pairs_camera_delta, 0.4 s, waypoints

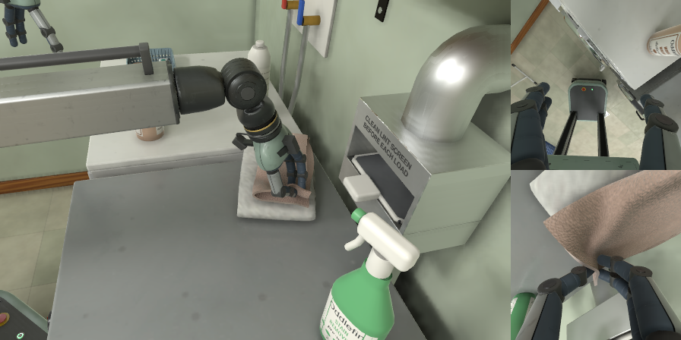R 74 33 701, 38 66 65, 41 -75 52, 2, tips 0 -9 144, 12 10 146, -12 9 146. L -491 -279 822, -4 76 65, 86 36 -36, 126, tips 0 75 145, 12 -74 147, -12 -74 147. Camera 563, 5 -76 -65

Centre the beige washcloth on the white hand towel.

R: position x=-1 y=+7 z=-7 rotation rx=-5.8 ry=-5.6 rz=-5.6 grip=+23 thumb thumb_x=+0 thumb_y=-12 thumb_z=+1 index index_x=+0 index_y=+10 index_z=+0 middle middle_x=+0 middle_y=+11 middle_z=+0 | L: position x=+0 y=+0 z=+0 rotation rx=+0.1 ry=+0.0 rz=+0.0
